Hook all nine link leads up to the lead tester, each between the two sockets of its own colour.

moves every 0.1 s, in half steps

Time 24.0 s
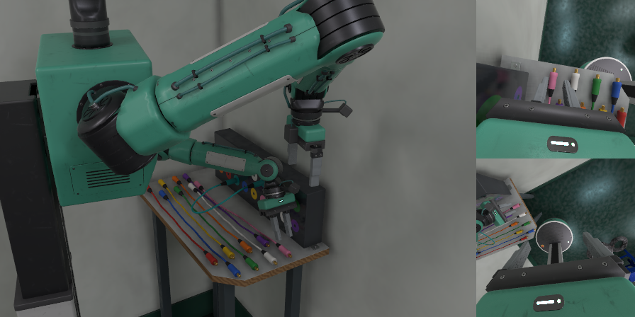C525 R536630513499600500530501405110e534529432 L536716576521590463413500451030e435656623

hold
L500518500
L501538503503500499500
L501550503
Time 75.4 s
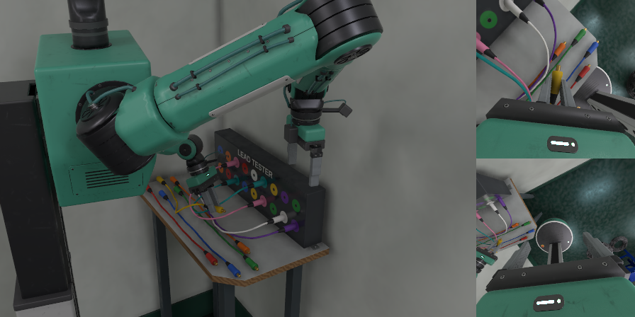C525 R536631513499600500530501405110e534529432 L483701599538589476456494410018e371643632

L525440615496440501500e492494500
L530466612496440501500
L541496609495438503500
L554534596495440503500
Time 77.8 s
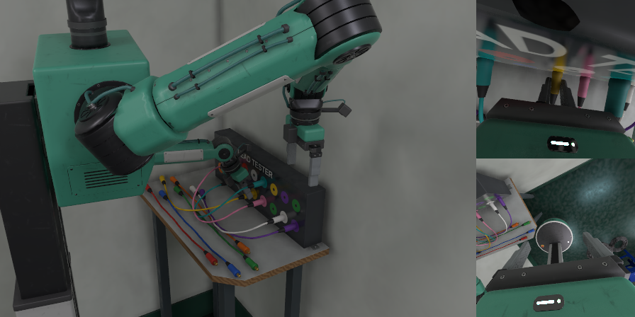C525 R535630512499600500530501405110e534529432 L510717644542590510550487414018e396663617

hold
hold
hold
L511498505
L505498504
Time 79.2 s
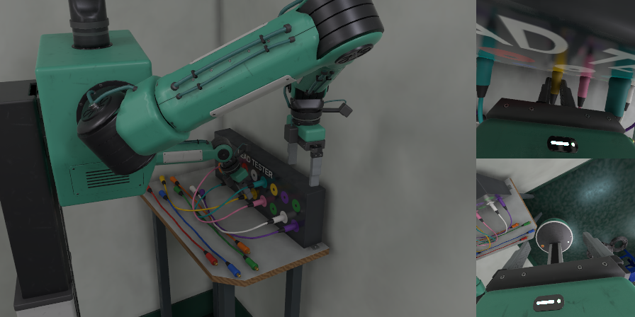C525 R536630513499600500530501405110e534529432 L510718644543590511550487414018e395663616

hold
hold
hold
L496488499
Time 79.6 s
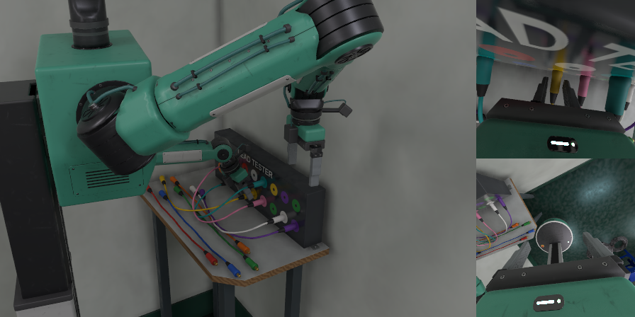C525 R536630513499600500530501405110e534529432 L510718643543590511550487414030e395663616

L491470495500502500500
L475444499500498500500
L450418507502488501500
L426406521501474503500
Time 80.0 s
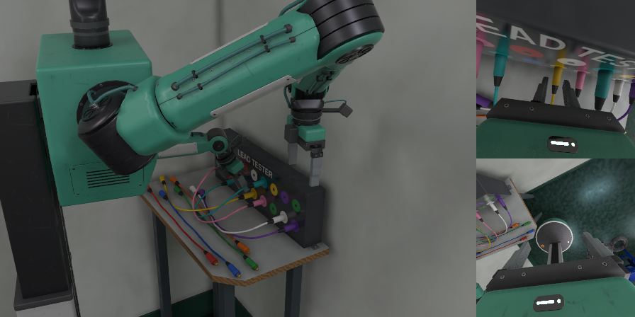C525 R536631513499600500530501405110e534529432 L505707644542590513553487416030e389661618

L409414537501462504500
L399428550503454505500e443488487
L393440561503450505500
L390458570503450505500
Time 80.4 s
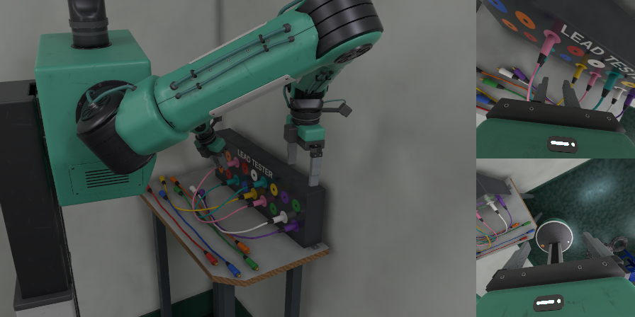C525 R536630513499600500530501405110e534529432 L484691654534591526576490436030e376657616

L390482583502450507500
L390502589502450507500
L394514593502452507500
L396522591503452505500
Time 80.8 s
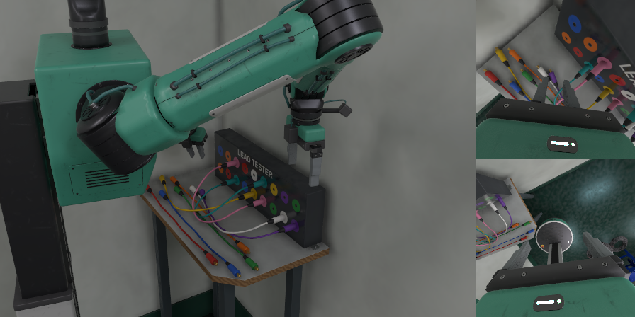C525 R536630513499600500530501405110e534529432 L464690669521591535592493462030e367656613

L396528593505452506500
L397536587503454505500
L397546583503454505500e499504496
L403564570503454505500
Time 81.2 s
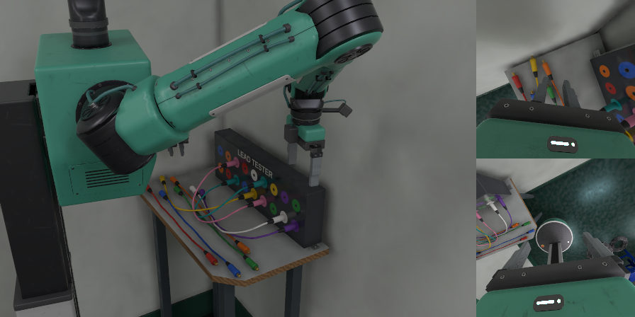C525 R536630513499600500530501405110e534529432 L443696689506591540600496495030e366656610

L414584553502456507500
L437584533503464505500
L462564515503474503500
L478538504501484503500
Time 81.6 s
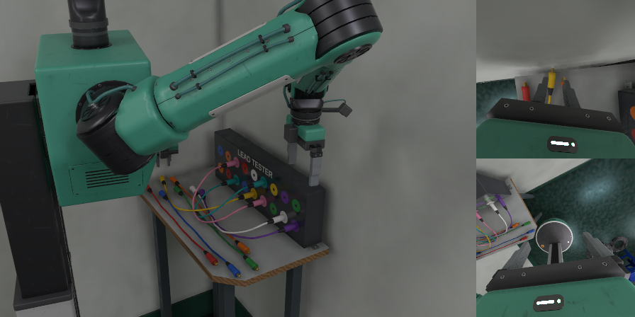C525 R536630513499600500530500405110e534529432 L427714700490591541597500525030e370660607

L490516499
hold
hold
hold
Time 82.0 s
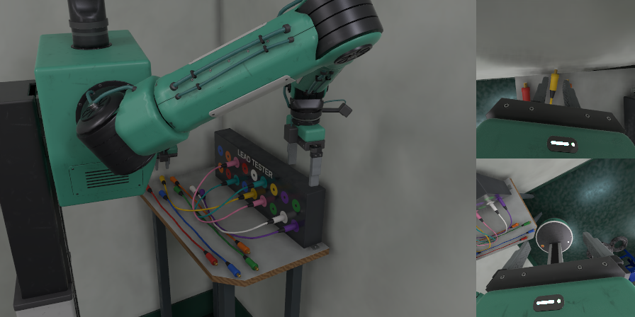C525 R536630513499600500530501405110e534529432 L426716700488591541596500528030e371660607

L501518496
L500538494
L500552494
L499554496e516506497
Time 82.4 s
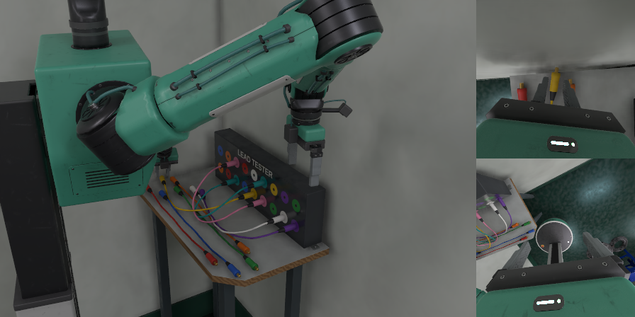C525 R536630513499600500530501405110e534529432 L426723699488591540596500528030e373662606

L499544496e513506500
L499528496e511504499
L499514497e506504500
Le504500501
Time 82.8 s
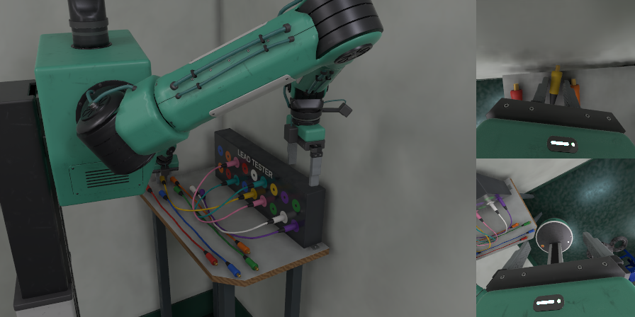C525 R536630513499600500530501405110e534529432 L426730699488591541596500528030e374663605

L499500497500498500470
hold
hold
hold
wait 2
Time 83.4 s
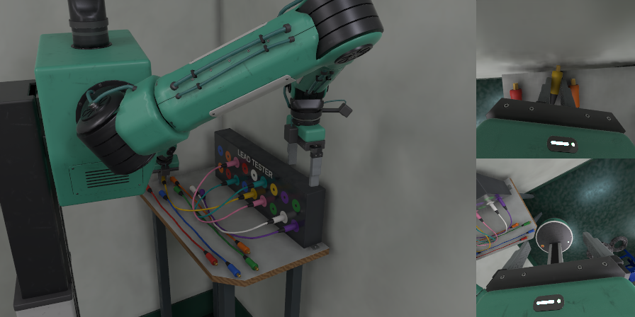C525 R536631513499600500530501405110e534529432 L426730699488591541596500529018e375663605

L499486489500504500500
L505468476500510500500
L516438457500516500500
L525412441500524500500
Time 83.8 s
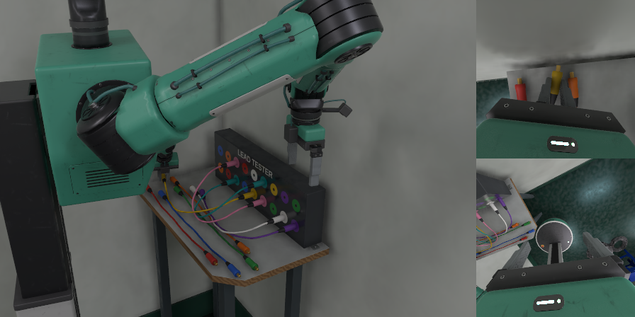C525 R536630513499600500530500405110e534529432 L428724694490591541597500522018e370662603

L528396429500528500500e445478487
L532394424500530500500e448474492
L535396421500530500500e457476497
L538396420500532500500e464476501
